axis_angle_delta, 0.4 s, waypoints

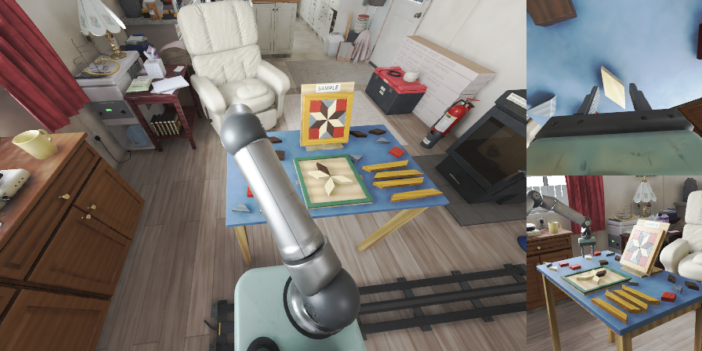R 648 147 31, 0 0 -100, -94 35 0, 54. Base. Camera 8 143 689, 62 -6 -78, -10 -99 0

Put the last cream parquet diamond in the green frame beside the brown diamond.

position: 0.0 0.0 -0.6; rotation: 0.34 -0.79 -0.50 0.1
base: 0.0 0.0 0.0
